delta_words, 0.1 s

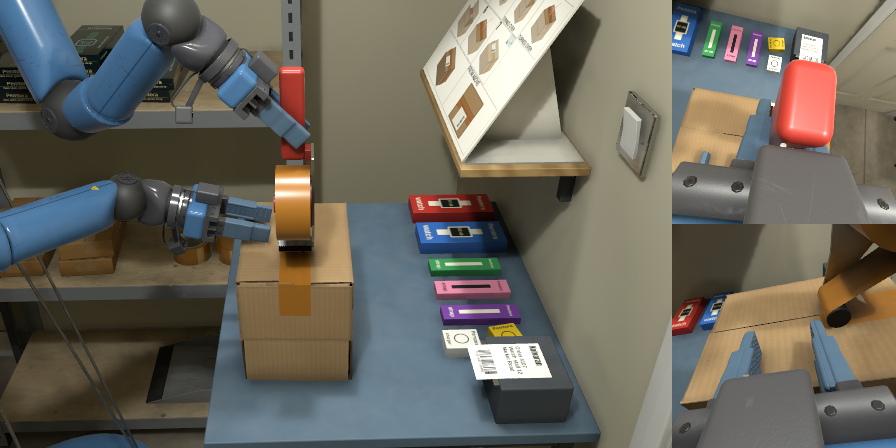R -116 619 999, 97 24 4, 4 0 -100, 50. L -52 418 920, 71 70 0, 4 -4 -100, 26. Base. Camera 834, 0 53 85, 100 -1 0

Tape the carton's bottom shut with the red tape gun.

R down 9 near 1 tipaway 0 L right 1 down 2 away 6 tipnear 1 close 26 B500500500
